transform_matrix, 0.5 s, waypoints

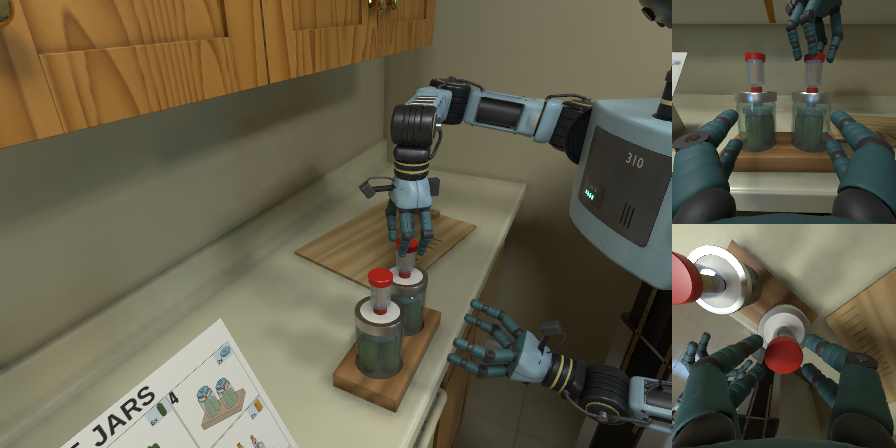R 452 -46 230, 1 1 -100, 17 -99 -1, 41, tips 18 -29 130, 19 28 131, -19 28 131, -19 -28 130. L 360 77 115, 86 -48 17, -49 -87 0, 96, tips 19 57 131, 19 -56 131, -19 -56 131, -19 56 131. Base. Camera 576 637 622, 1 -89 -46, -100 0 -3
right matrix: 0.985 0.170 0.007 0.452 0.170 -0.985 0.007 -0.046 0.008 -0.006 -1.000 0.230; gripper: 0.041; thumb: 0.018 -0.029 0.130; index: 0.019 0.028 0.131; middle: -0.019 0.028 0.131; ring: -0.019 -0.028 0.130
left matrix: -0.152 -0.490 0.858 0.360 0.085 -0.871 -0.483 0.077 0.985 0.000 0.174 0.115; gripper: 0.096; thumb: 0.019 0.057 0.131; index: 0.019 -0.056 0.131; middle: -0.019 -0.056 0.131; ring: -0.019 0.056 0.131
base: 0.000 0.000 0.000

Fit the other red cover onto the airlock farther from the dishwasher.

right matrix: 0.985 0.170 0.008 0.444 0.170 -0.985 0.007 -0.052 0.009 -0.006 -1.000 0.264; gripper: 0.065; thumb: 0.018 -0.043 0.131; index: 0.019 0.043 0.132; middle: -0.019 0.043 0.132; ring: -0.019 -0.043 0.131
left matrix: -0.151 -0.491 0.858 0.360 0.084 -0.871 -0.483 0.077 0.985 -0.001 0.173 0.115; middle: -0.019 -0.057 0.131; ring: -0.019 0.057 0.131
